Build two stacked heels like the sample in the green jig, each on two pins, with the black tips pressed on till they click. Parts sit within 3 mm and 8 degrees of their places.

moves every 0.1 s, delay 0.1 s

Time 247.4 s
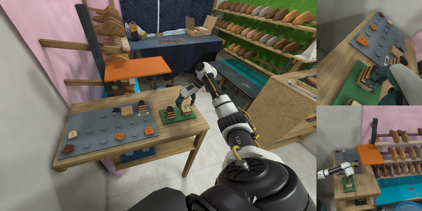C544 R538629386501600500403501476063t515508624i523586626m506585625r490540566l478539559e572595317 E469544

R453498467500501501500
R452499468
R453499468
R453499469499501500500
R453498469
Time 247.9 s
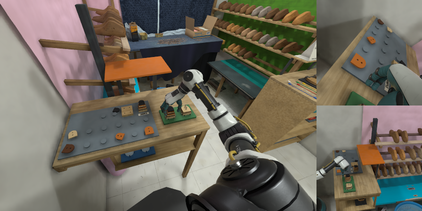C544 R515628371500600501403500478063t515508624i523586626m506585625r490540566l478539559e569605311 E469544

R453499468500501500500
R453499468
R457503470500501501500
R462510474
R474517482
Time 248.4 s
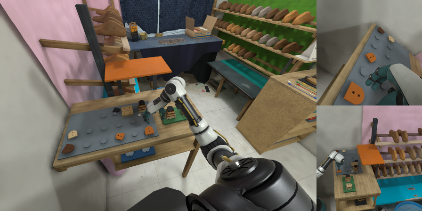C544 R493629356500600500402500479063t515508624i523586626m506585625r490540566l478539559e550620303 E469544

R487520491
R497516497
R500508499
hold
hold
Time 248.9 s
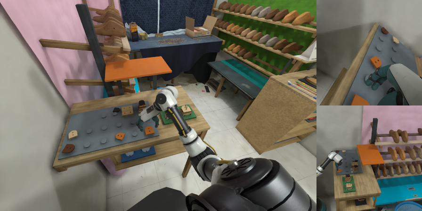C544 R488637353500600500402500479063t515508624i523586626m506585625r490540566l478539559e545623299 E469544

hold
hold
hold
R499499500
hold
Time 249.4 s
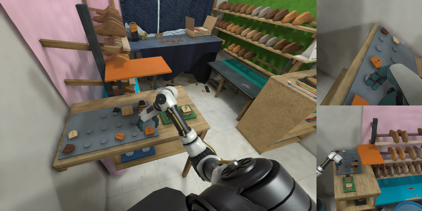C544 R488637353500600500402500479063t515508624i523586626m506585625r490540566l478539559e545623299 E469544

hold
hold
R500506499500498499500
R500514500500496499500
R500519500500496500500
R500519500501497500500
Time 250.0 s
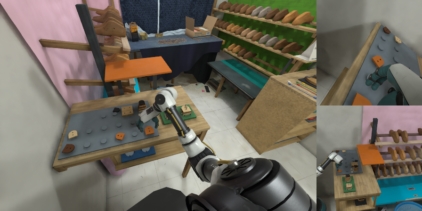C544 R488641353500600500403500476063t515508624i523586626m506585625r490540566l478539559e543624298 E469544

R500517499
R499513499
R500508499
hold
hold
